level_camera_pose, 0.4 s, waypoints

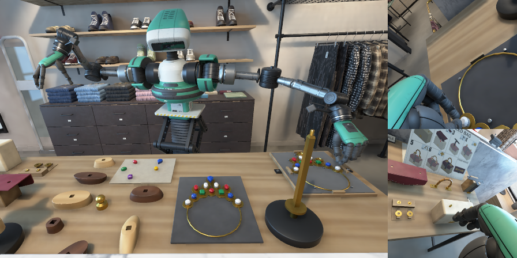R -612 109 843, 0 100 0, -61 0 -79, 96, tips 15 -12 123, 21 106 124, 4 106 125, -13 107 122, -28 104 102. L 499 368 564, -1 100 -1, -6 1 100, 0, tips 15 -41 123, 17 -53 124, 6 -44 69, -10 -41 61, -22 -40 56. Base. Camera 421, -1 38 93, 100 3 0
R347527461500600500439500421096t500500500i500500500m500500500r500500500l500500500 L625592391499600499494501600000t500500500i500500500m500500500r500500500l500500500 B500500500

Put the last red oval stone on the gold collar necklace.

L596588392499600500480500598015t499516502i498485502m500500505r500500503l500500502
